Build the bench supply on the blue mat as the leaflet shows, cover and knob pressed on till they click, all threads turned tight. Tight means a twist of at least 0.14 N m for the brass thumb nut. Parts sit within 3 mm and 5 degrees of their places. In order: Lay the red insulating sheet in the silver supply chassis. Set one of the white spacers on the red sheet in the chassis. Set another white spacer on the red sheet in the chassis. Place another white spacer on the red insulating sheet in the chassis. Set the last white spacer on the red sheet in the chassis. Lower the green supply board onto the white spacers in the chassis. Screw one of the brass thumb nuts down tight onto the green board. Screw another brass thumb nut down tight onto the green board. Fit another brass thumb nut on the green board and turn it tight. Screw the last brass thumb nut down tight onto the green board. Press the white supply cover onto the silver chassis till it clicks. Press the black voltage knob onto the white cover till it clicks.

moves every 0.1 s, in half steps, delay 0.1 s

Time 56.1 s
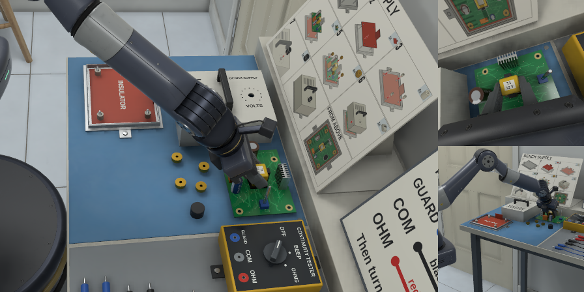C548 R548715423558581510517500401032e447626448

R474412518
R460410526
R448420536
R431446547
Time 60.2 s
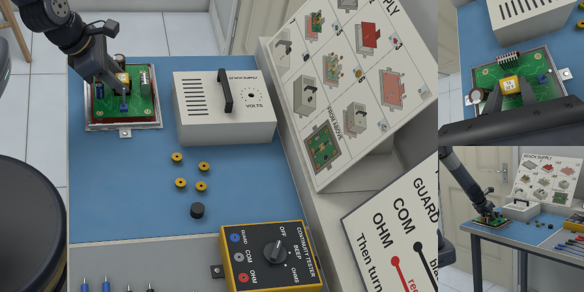C548 R477713475559581510516500401032e402592475

R501498498500500500510
R501500498500500500507
R498500499
hold
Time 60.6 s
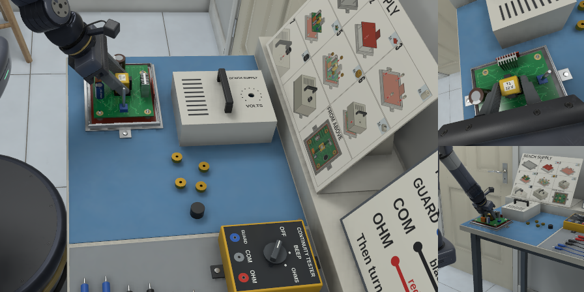C548 R478713474559581510516500401039e403592475

hold
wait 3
R500480500
R497462501
R501452496499494502500
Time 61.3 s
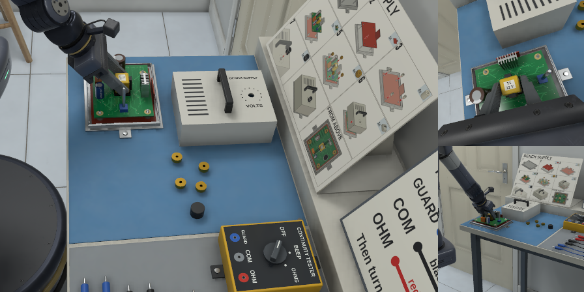C548 R478712475559580510516500401039e401591475

R508450490499488504500
R515460482497472507500
R527476474493440512500
R535492464489414517497
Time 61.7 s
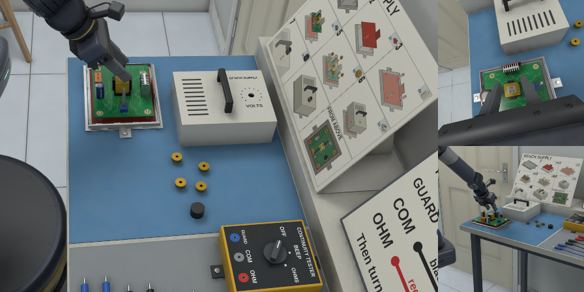C548 R480702473556582515527500404039e393590475

R540500457487406517500
R541502453484404515500
R542502450481402512500
R543502448479402509500
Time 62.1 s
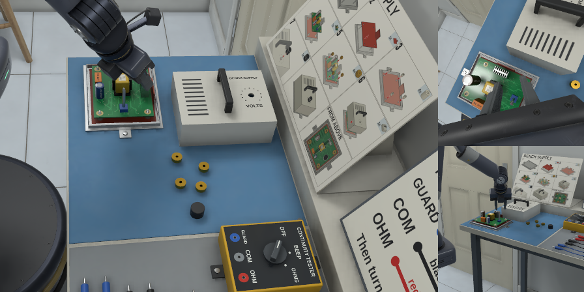C548 R488701464527590536581499442036e410595467

R546502447479404505500
R546500445478406500500
R547500443478406496497
R549500444479404492500
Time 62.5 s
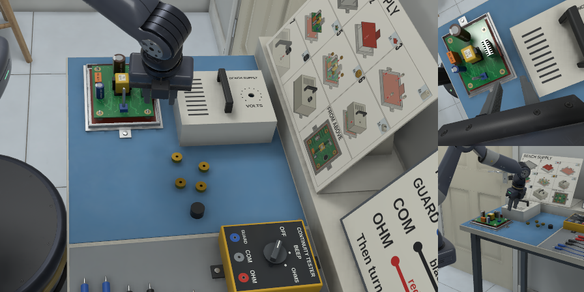C548 R498702452497596529599500512036e429606460

R553500443481402489500
R556498442482402485500
R556498442485402482500
R555506446488408481500
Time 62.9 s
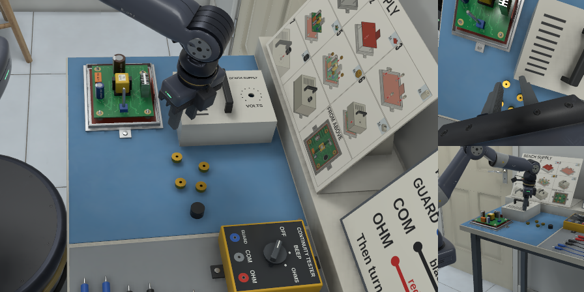C548 R510702440490599510566499575033e440614459

R547524454492420482500
R535542468494442487500
R519552484496470492500
R504548495
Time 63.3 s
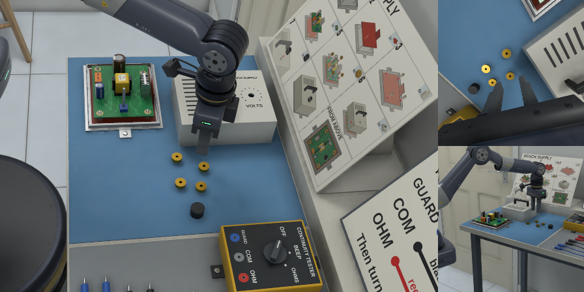C548 R521707430499600500513500599033e445621456

R498526499
hold
hold
hold
hold
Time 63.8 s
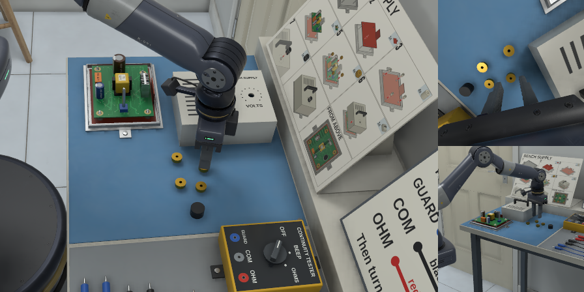C548 R521714429500600500510500600033e447623455

R497498501
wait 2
R498514499
R498532499
R498536499
R498530499
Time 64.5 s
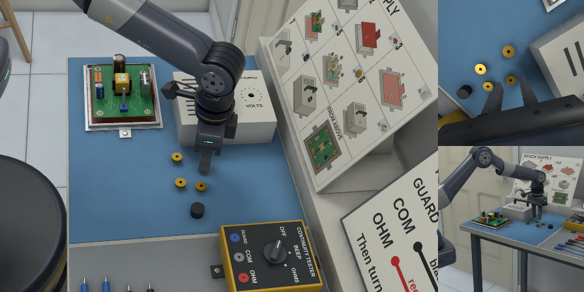C548 R521718429500600500510500600033e448625455

R498514499
hold
R498498499
R498500499500500500467
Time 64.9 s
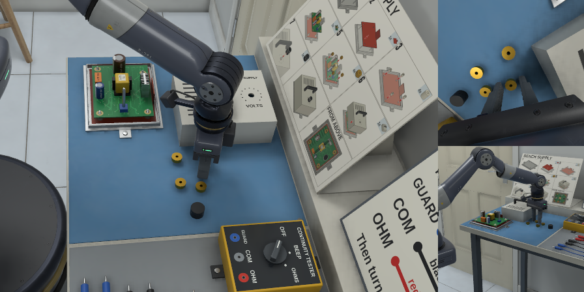C548 R521721429500600500510500600033e449625454

hold
hold
hold
hold
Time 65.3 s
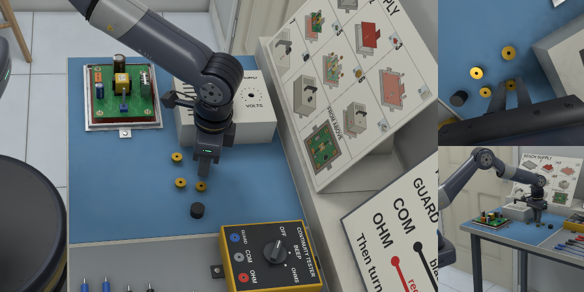C548 R521721429500600500510500600020e449626454

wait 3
R497476501500492500500
R494454504500478500500
R491436507500450500500
R485434511500424500500
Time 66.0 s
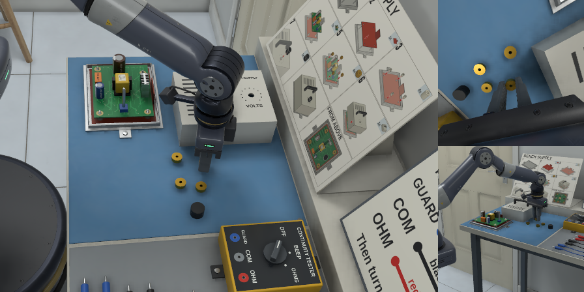C548 R521716430500600500502500600019e447623455

R478432518500410500500
R471440526500404500500
R464454533500402500500
R457468540500400500500
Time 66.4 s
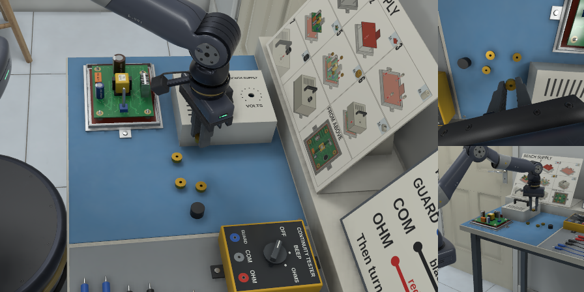C548 R516702434500600500435500576019e438613460

R452484544500400500500
R448494549500402500500
R444504554500400500500
R444512552500400500500
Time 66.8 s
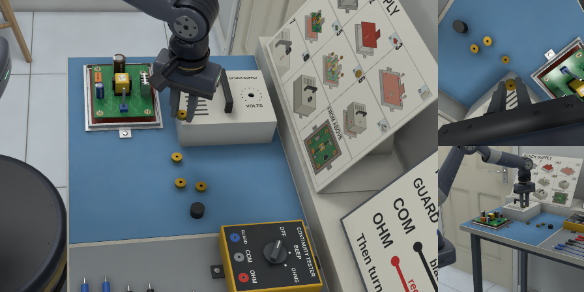C548 R506699444500600500401500511019e429604465

R448522547500402500500
R452530544500404500500
R454538543500402500500
R457542540500406500500
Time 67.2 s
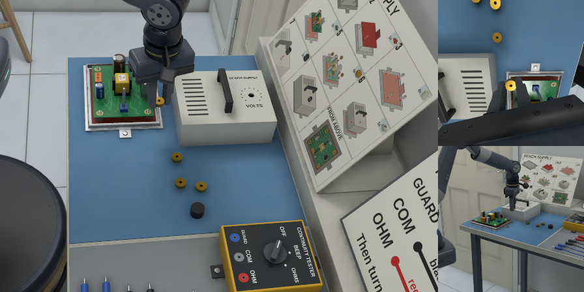C548 R496703454500600500414500448019e424601469

R467540532500420500500
R474532524500438500500
R485518511501466498500
hold
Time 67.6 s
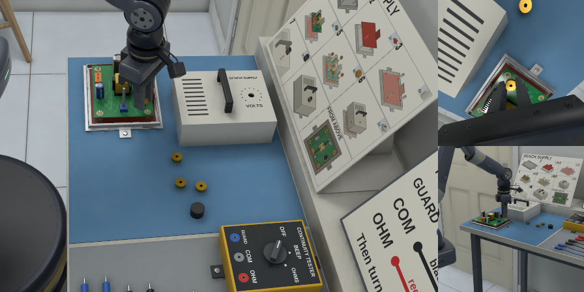C548 R489712461500600500459500409019e423600471

hold
hold
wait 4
R500500500
hold
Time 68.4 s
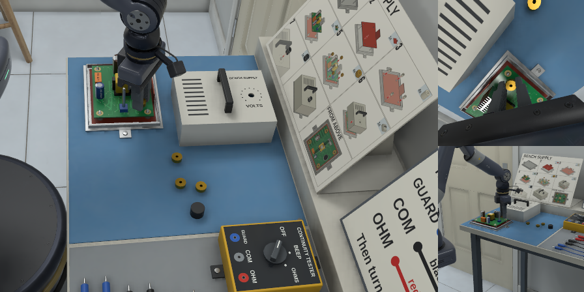C548 R488713461501600500463500407019e423600471

hold
hold
R501500498
R503500497
R508500496
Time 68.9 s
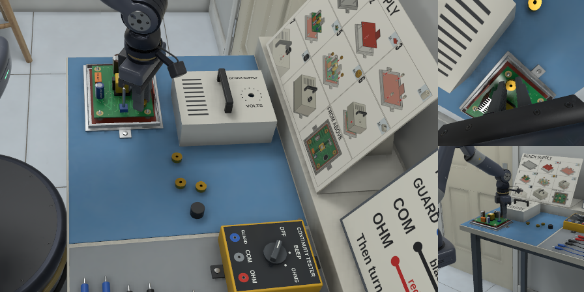C548 R489713461500600500463500407019e423600471

R510500497
R510502497
R508502496499500502500
R506504496
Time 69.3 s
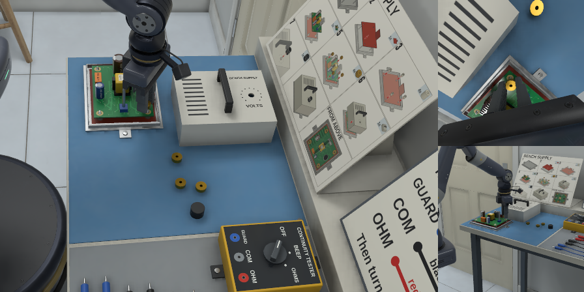C548 R491713461500600500463500407019e425601471

R503506497
R501508498
R500508500
R498498499
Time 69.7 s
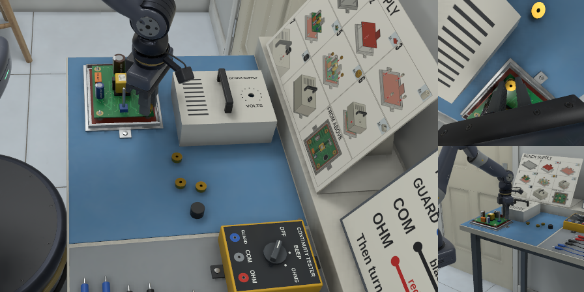C548 R491715460500600500463500407019e426602471

hold
hold
hold
hold
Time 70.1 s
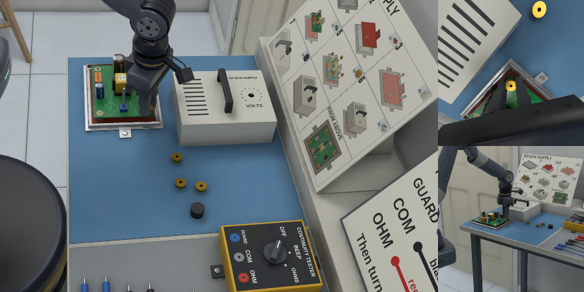C548 R491715460499600500463500407020e427602471

hold
R498498499500550500500
R498500499500600500500
R498500499500618500500
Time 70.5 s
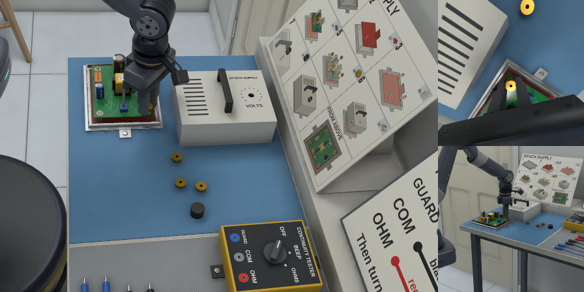C548 R491715460500600500441500420020e426602471

R498500499500616500500
R498498499500618500500
R498498499500622500500
R498498499500618500500
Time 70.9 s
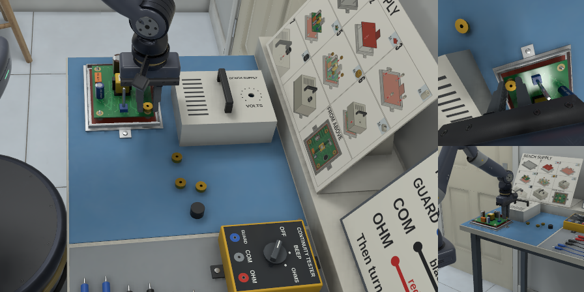C548 R491715460500600500400500496019e426602471

R498500499500618500500
R498500499500618500500
R498500499500620500500
R500498500500620500500
